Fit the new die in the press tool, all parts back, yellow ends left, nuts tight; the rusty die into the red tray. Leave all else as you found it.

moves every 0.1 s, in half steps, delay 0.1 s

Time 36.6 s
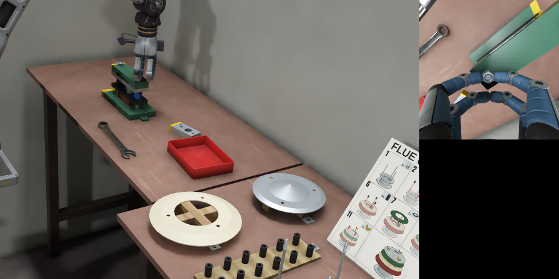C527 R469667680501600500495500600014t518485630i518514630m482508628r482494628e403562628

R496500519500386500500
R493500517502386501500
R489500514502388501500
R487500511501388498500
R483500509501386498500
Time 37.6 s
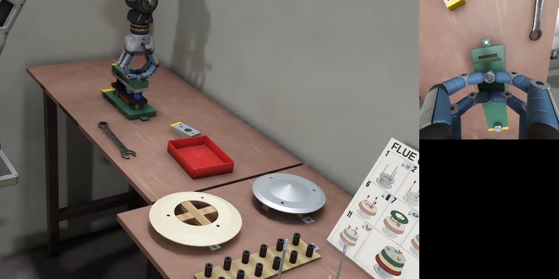C527 R462667684500600500410500457014t518486630i518515631m482508628r482494628e400561629

R503500502502518501500t500499500
R508500502500550500500t500499500m500501500r500498500
R513500505498586499500t500498500i500500499m500502500r500498500
R517500503500608500500t500495500i500504499m500506500r500494500
R519502500500614500500t500493500i500508499m500511501r500488501
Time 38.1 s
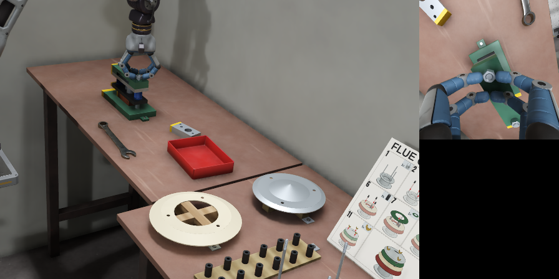C527 R464667685500600500400500497019t518483630i518518631m482509628r482492628e400561630

R517502494500616500500t500495500i500508499m500511502r500488502
R515502490500616500500t500498500i500503500r500491502
R513498487500616500500i500499501r500495502
R511500486499616502500t500501501m500502501
R506500482499614502500
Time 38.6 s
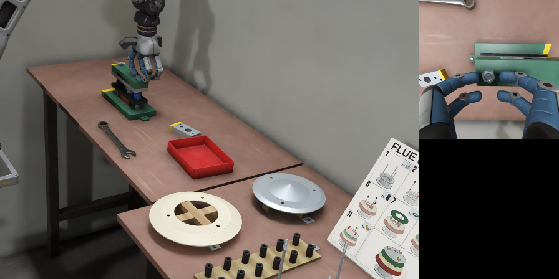C527 R469667682501600501451500587030t518477630i518524631m482521630r482479630e403562629

R501500482500614500500i500499500
R499498483498616499500
R494500483498616499500
R491502483500616500500
R488500486500616500500
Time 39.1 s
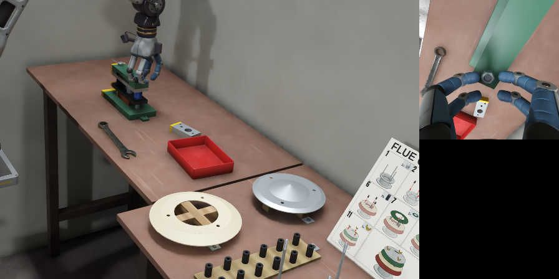C527 R468667678501600500555500583028t518478631i518523631m482522630r482478631e402561627

R486500489500614500500
R482500492500614500500
R481500496500616500500
R481500500500616500500
R483500506500616500500
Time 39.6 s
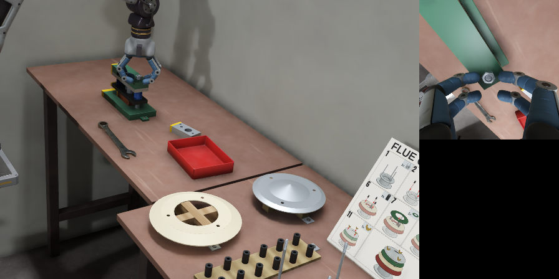C527 R464667675500600500599500490028t518478631i518523631m482522630r482478631e399559625

R483500509499616502500
R486500512499614502500t500504500i500496500m500497500r500503500
R489500514500614500500t500505500i500493500m500495500r500505500
R493502517500616500500i500495500r500505500
R498500520500616500500t500503500i500495500m500495500r500505500
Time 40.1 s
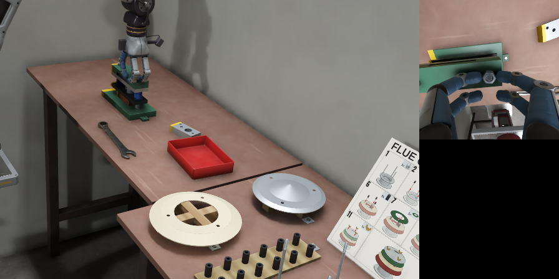C527 R460667678500600500537500407020t518482631i518518631m482519630r482482631e397558626

R500500516500590500500t500503499i500500499m500495500r500505500
R500500507500544500500m500495500r500505500
Rt500503500i500500499r500503500
Rt500499500i500498500m500499500r500501500
Rt500503498i500490496m500493496r500507496
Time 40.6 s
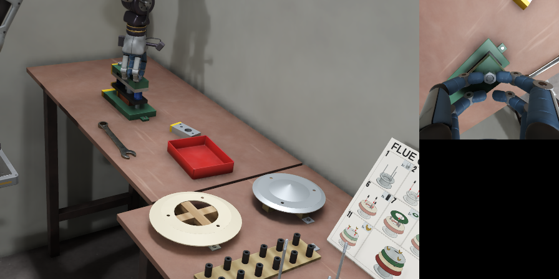C527 R460667681499600500485500401017t518486631i518518631m482512630r482488631e398559627

R500500496500472500500t500508494i500483491m500487491r500514491
R500500488500426500500t500512492i500480487m500483488r500518488
R500498484500394500500i500481489m500488493r500512492
R506498482500382500500t501512494i500480489m500488494r500512493
R509498485500382500500i500481490r500512494
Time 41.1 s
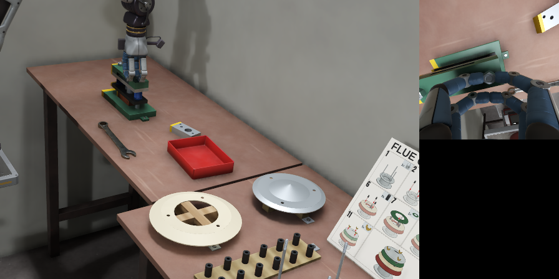C527 R460667678499600500543500410012t518487629i518515630m482506626r482494626e397559626

R513498487501382498500t501511495i500483491m500490495r500511494
R518498490501382498500t500509495i500485492m500492496r500508495
R520500493500382500500t499506497i500489495m500495498r500505498
R520500498500382500500t499505497i500492496m500498499r500502499
R520500502500382500500t500504498i500494497m500500501r500501500
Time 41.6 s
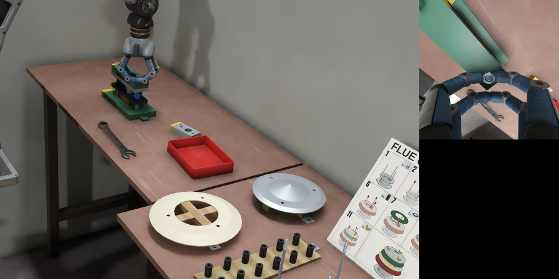C527 R464667675500600499600500498013t518486630i518515630m482506627r482494628e399559625

R519500507500382500500t500503499i500496498m500501501r500499500
R517500510500382500500t500503499i500497499m500502501r500498501
R515500514500382500500t500503499
R511500516500382500500
R508500518502382501500t500504498i500496498m500499500r500501500
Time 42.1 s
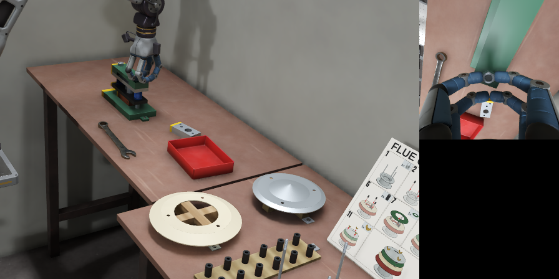C527 R468667678501600500545500589014t518485631i518515631m482508629r482492629e402561627

R504500521502382501500i500495497r500501499
R499502521500382500500m500499499
R495500520500382500500
R490500517500382500500m500499499r500501499
R486500515500384500500t500506497i500493497m500497499r500503499
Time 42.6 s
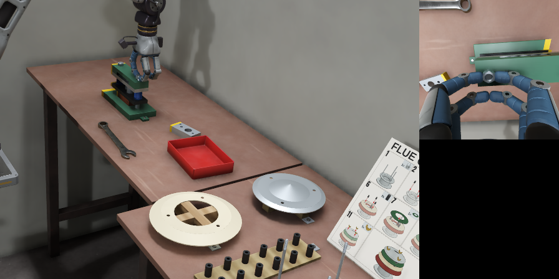C527 R468667683500600500440500580014t518485631i518515631m482507628r482493628e403562629

R484500511500384500500i500492497
R482500508502382501500i500492496m500497498r500503498
R482500503502382501500m500498499r500502499
R481500496500382500500t500504498i500493497m500499499r500501499
R487500495500406500500t500502499i500496499m500499500r500501500
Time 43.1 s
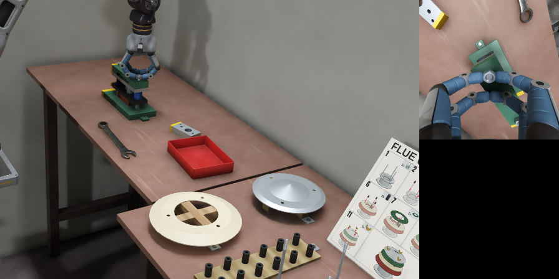C527 R464667685500600501400500493014t518486630i518515631m482507628r482494628e401561630

R493500496500450500500t500499500i500499500m500500501r500500501
R498500499500490500500i500501500m500501500r500499500
R503500502500518500500t500499500
R508502502500550500500m500501499r500499499
R514502504500584500500t500499500i500501500m500502500r500498500
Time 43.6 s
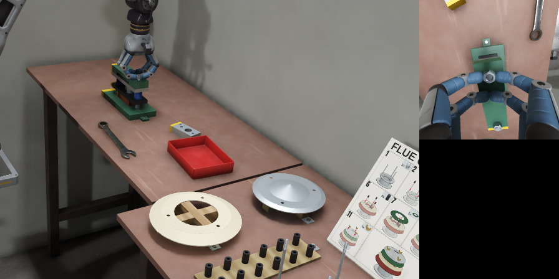C527 R463667684500600500408500461017t518484631i518517631m482508628r482493628e399561629

R517500503500606500500t500495500i500505499m500505500r500495500
R517500499500612500500t500490501i500509499m500512501r500488501
R516500496500612500500t500493500i500508499m500512502r500488502
R516500493500610500500t500498500i500503500
R513500489500610500500t500502499i500499500
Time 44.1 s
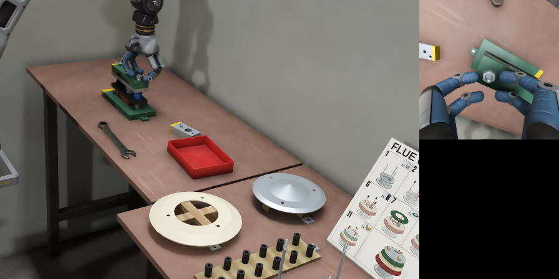C527 R467667684500600501417500556034t518476631i518525630m482519629r482481629e402562630

R511500486500612500500i500497500r500498501
R507500483500612500500t500501500i500497500
R504500481500612500500
R500500481499612502500r500499500
R494500483499612502500
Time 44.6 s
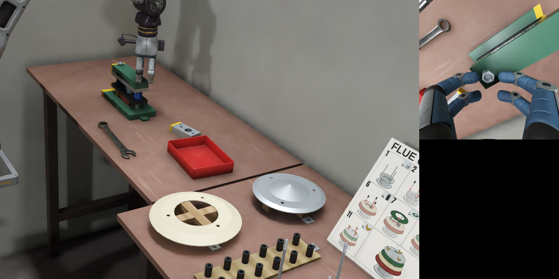C527 R469667680501600500508500600028t518478631i518522630m482521630r482479631e403562628

R491500483500612500500
R490500485498612499500
R488500488500612500500
R483502493500610500500
R482500494500610500500
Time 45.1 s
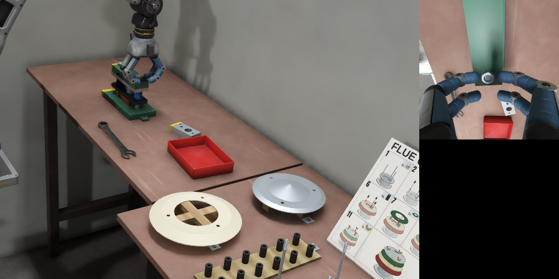C527 R466667676501600500591500542028t518478631i518522630m482521630r482478631e401560626

R482500499499612502500
R482498503499612502500
R483500506500612500500
R483500509498612499500t500504500i500497500m500497500r500503500
R487500513500612500500t500505500i500495500m500496500r500505500
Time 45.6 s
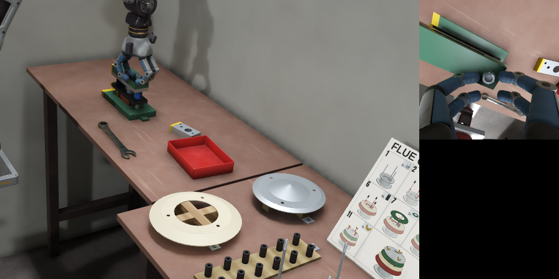C527 R462667676500600500581500442028t518478631i518522630m482521630r482478631e398558625

R491502515500612500500t500505500m500496500r500505500
R495500516500612500500t500503500i500495500m500496500r500505500
R499500513500586500500t500503500i500498500m500496500r500505500
R499500506500542500500t500497500i500501500m500496501r500505500
Ri500501500m500496501r500505500
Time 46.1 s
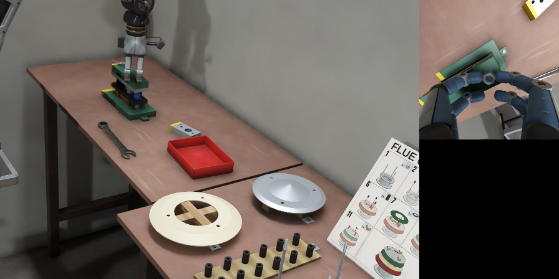C527 R460667680500600500504500400017t518484631i518517631m482515630r482485631e397559626

Rm500495500r500504500
Rt500504499i500495498m500496498r500504498
Rt500511495i500487493m500490493r500510493
Rt500504500i500497500m500499500r500501500
Rt500501500i500499500m500500501r500500501
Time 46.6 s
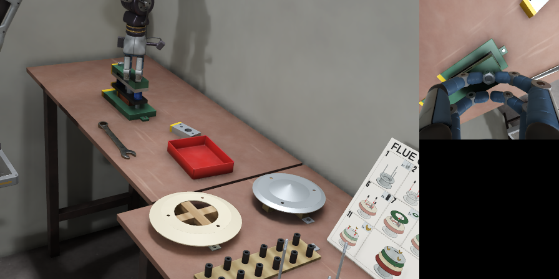C527 R460667680500600500502500400014t518485629i518515629m482507627r482494627e397559626

R502500501500498500500t500505498i500491496m500495498r500505498
R500500500500494500500t500511494i500483490m500486492r500513492
R501496498500486500500t500512492i500480487m500484489r500516489
R502494497500474500500t500511493i500481488
R502494492500440500500t500513492i500479488m500484490r500516490
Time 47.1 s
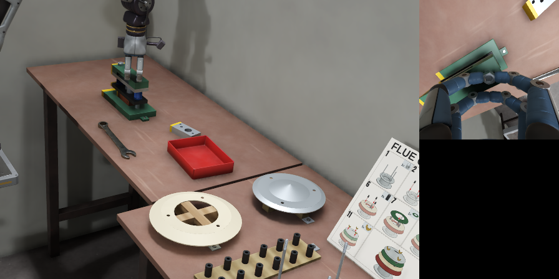C527 R460667680500600500508500400013t518486630i518515630m482506628r482495627e397559626

R504494486500406500500
R506494485500390500500
R511496486500388500500
R513496489501388498500t501512493i500481488m500486491r500514491
R517496491501388498500t501511494i500483490m500487492r500512493
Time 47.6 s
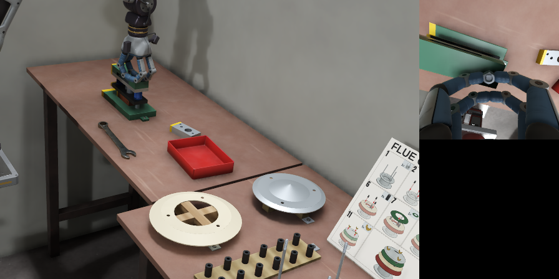C527 R462667676500600499585500447012t518486630i518514631m482506628r482495628e398558625

R518496497502388501500i500484490m500488493
R519496500502386501500t499510494i500485491m500489494r500511494
R519496504501386498500t499510494m500490494r500510494
R517496507501388498500i500486492
R514496511500388500500t500510494i500487492m500491494r500509494
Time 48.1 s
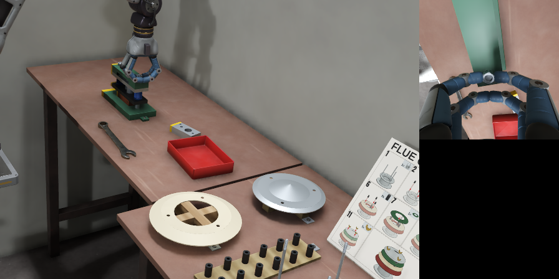C527 R466666676501600499588500548013t518485631i518514631m482506629r482495628e400560625

R513498513502388501500t500509495m500491495r500509495
R511498516502388501500i500487493r500508495
R508496518502388501500i500488493m500492495
R503496518500388500500r500508496
R500498519501388498500
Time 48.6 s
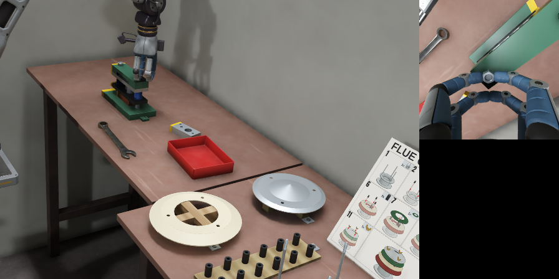C527 R469666680500600500501500600013t518485631i518514631m482506629r482495628e402561628

R496498519502386501500r500507496
R492498518502386501500t501508495m500492496
R489498514500388500500
R487496511500388500500
R483498509500388500500
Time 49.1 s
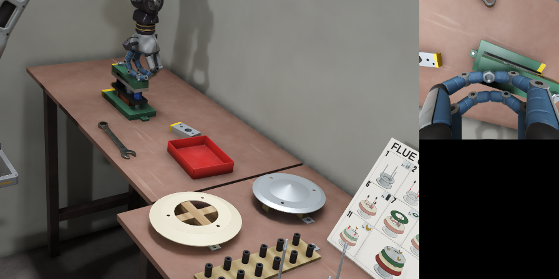C527 R467666684501600500413500549013t519486631i518515631m482506629r482495629e402562629

R483498506500388500500
R484498500500386500500
R484498495500394500500
R490496497500434500500
hold
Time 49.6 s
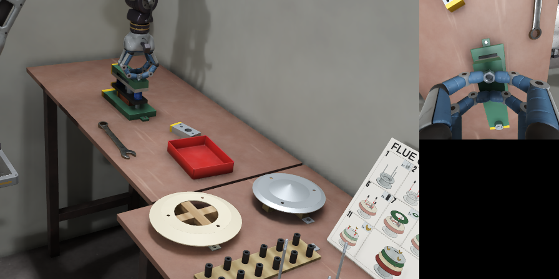C527 R462666684500600501411501454013t519486631i518515631m482506629r482495629e399560629

R500498500499496502500
hold
hold
R502498501500502500500t499506497i500491495m500494497r500505497
R500500500t500502499i500497499m500498499r500502499
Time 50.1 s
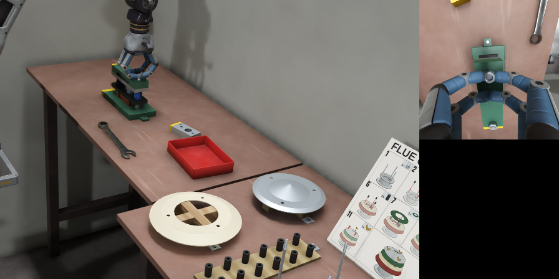C527 R462666684499600500414500450013t519486631i518515631m482506629r482495629e399560629

R500502500500502500500t500499500i500499500m500501500r500500501
Ri500501500r500499500
R500504500500502500500t500499500
R500504500500506500500m500501499r500499499
R502502501498516499500t500497500i500502500m500503500r500497500
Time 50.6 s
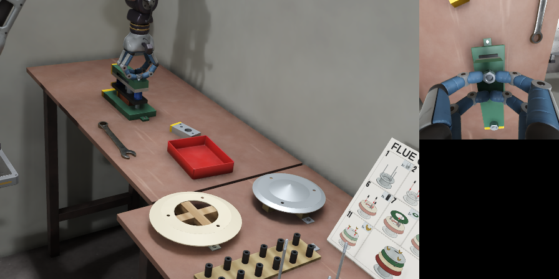C527 R462666684499600501412500452017t519484631i518517631m482508630r482493629e399560629

R503500502498530499500t500493499i500507499m500509500r500491500
R510500503500564500500t500491499i500509499m500513501r500486501
R514500504500596500500t500495499i500506499
R518500501500610500500t499500500i500502500
R518500497500614500500i500498500
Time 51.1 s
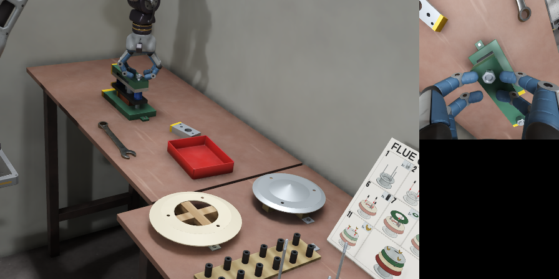C527 R465666685500600500400500507033t519476630i518525630m482520630r482480630e400561630

R517502491500616500500t500502500
R513502489500614500500
R511500486500614500500
R509498485500614500500
R506498482500614500500
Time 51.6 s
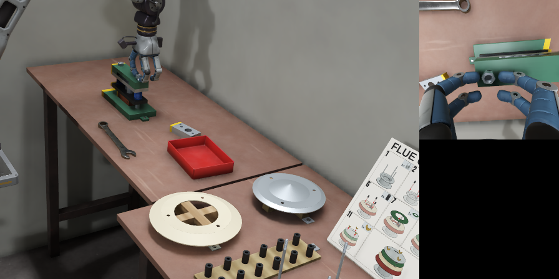C527 R468667682500600500450500587028t519478630i518522630m482521630r482479630e402562629

R501500482500614500500
R497500482499616502500
R491502483499616502500
R489500484500614500500
R487498487498614499500
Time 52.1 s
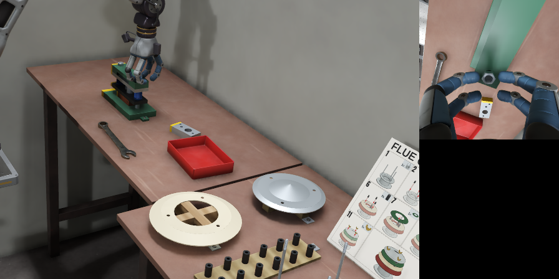C527 R468667677500600500562500578028t519478630i518522630m482521630r482479630e402561627

R485500491498614499500
R482502494500614500500
R480500498500614500500
R482498503500614500500
R484498507500614500500
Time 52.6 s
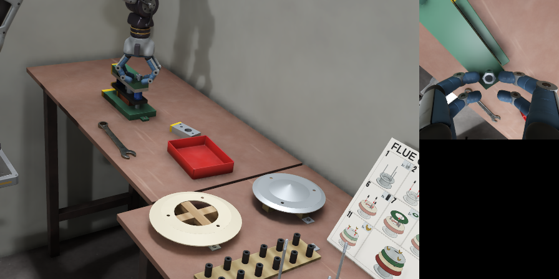C527 R463667675500600499598500482028t519478630i518522630m482521630r482479630e399559625

R485500510500616500500t500501500i500499500m500499500r500501500
R486502512499616502500t500505500i500495500m500495500r500504500
R489500514500614500500
R494500518500614500500i500495500m500495500r500504500
R499500518500606500500t500502500i500495500m500495500r500504500
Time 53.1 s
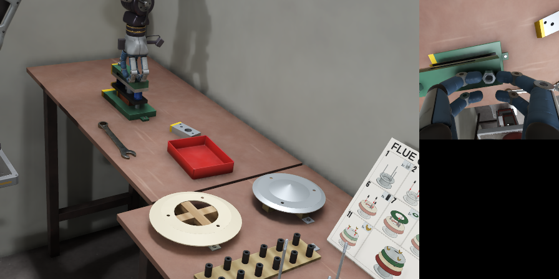C527 R460667678500600500540500408021t519482630i518519630m482518630r482481630e397558625

R501502510500566500500t500502500i500495500m500495500r500504500
R501500503500524500500t500503500i500501500m500495500r500504500
Rt500501500m500496500r500504500
Rt500498500i500501500r500504501
Rt500504497i500491496m500494496r500506497
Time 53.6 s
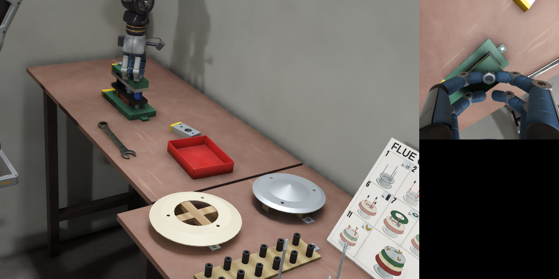C527 R460667680500600500490500401017t519484631i518517631m482511630r482487630e397559627

R500500500500498500500t500510494i500482491m500487491r500513492
R500498500500494500500t500514492i500478487m500482488r500517488
R500496500500488500500m500487492r500513491
R500492496500474500500t499513493i500479488m500487492r500513492
R501492491500440500500
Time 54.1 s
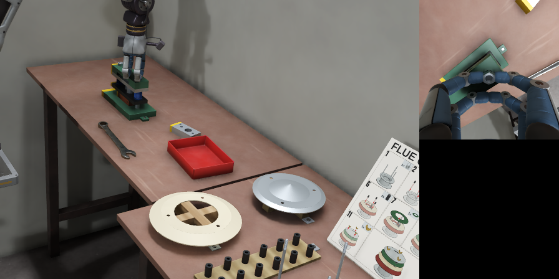C527 R460667680499600500497500400012t519486630i518514630m482505626r482493627e397559627

R502494485500406500500
R505494484501390498500m500487492
R509496485501386498500
R513496487500386500500m500488493r500512493
R513496489500386500500
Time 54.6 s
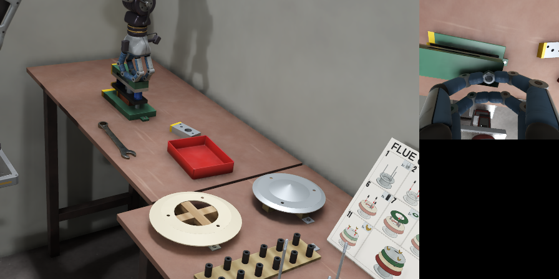C527 R461666676500600499578500437012t517486631i518514631m482505627r482493627e397558625

R516496493503388499500t501512492i500481488m500489493r500511493
R518496497503388499500t501511493m500490494r500511494
R518496501500386500500i500482489r500510494
R518496506500386500500m500491494
R515496509503388499500t500510493i499483489r500509494
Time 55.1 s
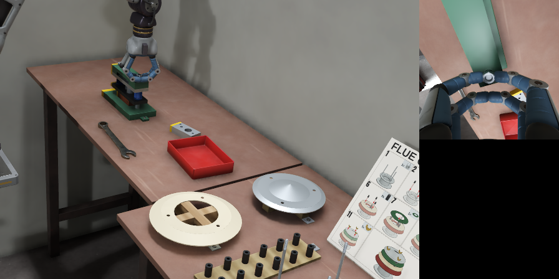C527 R466666676500600499593500538012t518486631i518514631m482504627r482493628e400559625

R512498512503396499500t500510494i499483490m500491495r500509495
R505502508500434500500i499483490
R501502503t500511493i499482489m500490494r500510494
R500500500500496500500
hold
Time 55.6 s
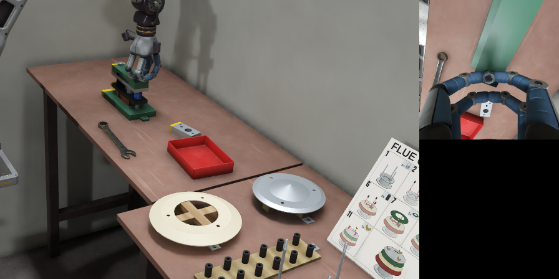C527 R468666677500600500554500584012t519486630i518514631m482504627r482493628e401560626

hold
R500490500
R499480502
R495474504
R485474510500502500500
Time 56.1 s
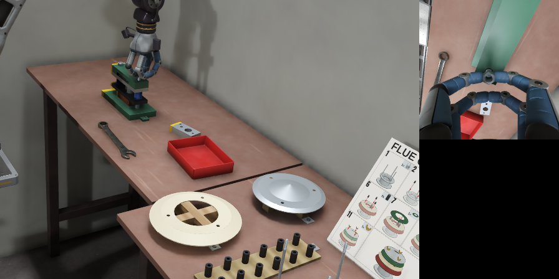C527 R468663678500600500554500584012t519486630i518514631m482504627r482493628e400560626

R459486527500506500500
R431500545500510500500
R418508556500512500500
R412508557500512500500
R411508559500512500500
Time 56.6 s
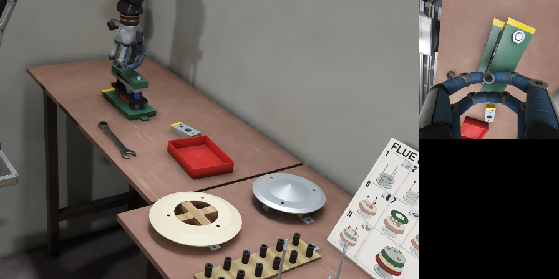C527 R452661688501600500560500580012t519486630i518514631m482504627r482493628e393557627

R410510558499512502500
R411510559499512502500
R411510559502512501500
R411508559502512501500
R412508557500512500500
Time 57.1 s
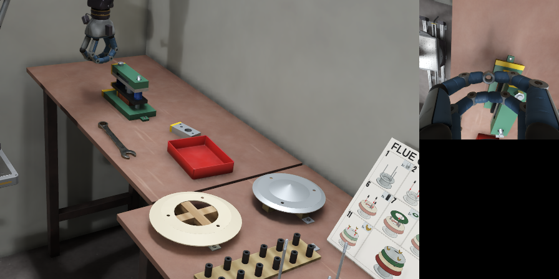C527 R427664704501600500569500572012t519486630i518514631m482504627r482493628e384557633

R412512557500512500500
R412520557502512501500
R419534554501514503500
R429552546501514503500
R451578531500514500500
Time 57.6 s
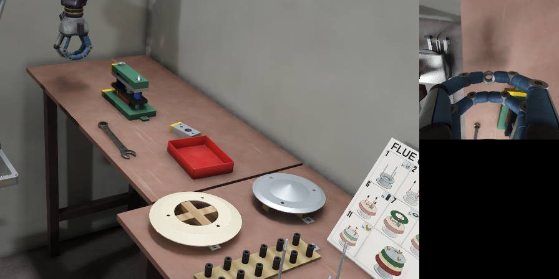C527 R406669718501600499577500564012t519486630i518514631m482504627r482493628e377559642

R476594516500514500500
R492592505502512501500
R498574499502508501500
R501552498
R502532501t500509495i499486492m500492495r500508495
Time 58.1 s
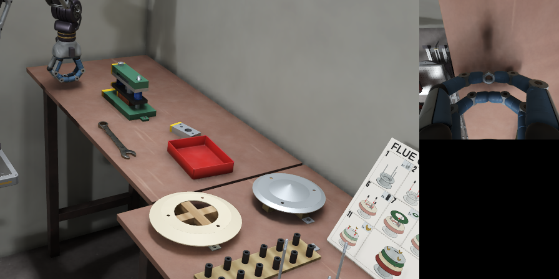C527 R399692722500600499584500555012t519486630i518514631m482504627r482493628e378567655

R500520500t500503499i500495498m500497499r500503499
R500516500t500499500i500499500m500500501r500500501
R500510500i500501500m500501500r500499500
Rt500499499
Ri500501500m500501499r500499499
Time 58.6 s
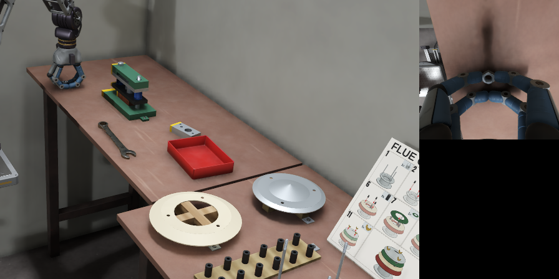C527 R399697723500600500584500555016t519484631i518515631m482506628r482492629e379570658

Rt500498499i500503500m500503499r500497499
Rt500494500i500507500m500509501r500491501
Rt500491501i500510500m500514502r500489502
Rt500495500i500510500m500512503r500490502
R500490500500502500500t500499500i500508500m500508502
